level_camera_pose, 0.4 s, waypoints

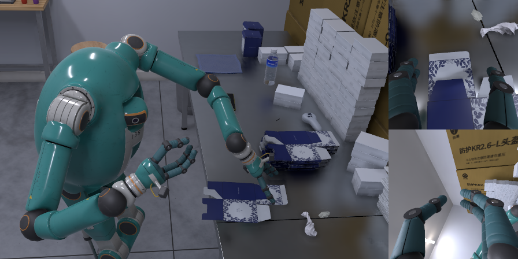R 9 680 946, 78 -45 43, 37 89 27, 25, tips 0 -21 145, 12 21 146, -12 21 146. L 336 1084 1281, 64 76 -6, -16 5 -99, 126, tips 0 75 145, 12 -74 147, -12 -74 147. Base. Camera 1894, 2 55 83, 100 -4 0
R502670487578455543537589527025t500500500i500500500m500500500 L584771570564576494484505401126t500500500i500500500m500500500 B500500500

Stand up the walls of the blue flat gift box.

R511674487580449531522574564026t500499500 L576763573539587469482474405126
